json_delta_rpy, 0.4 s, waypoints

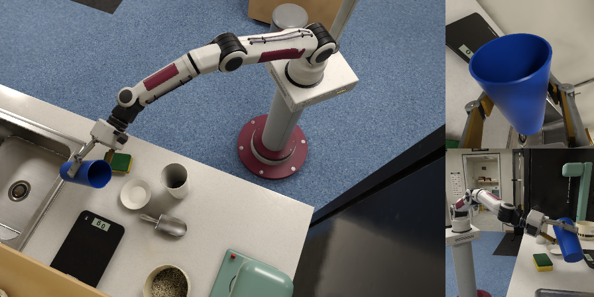R 196 -923 141, 54 -79 -30, -18 -45 87, 79. Camera 632 -640 1064, -35 15 -92, 39 92 0

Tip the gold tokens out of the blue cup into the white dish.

{"arm": {"position": {"x": 17.7, "y": 3.5, "z": -15.0}, "rotation": {"roll": -7.9, "pitch": 9.7, "yaw": 4.3}, "grip": 0.48}}
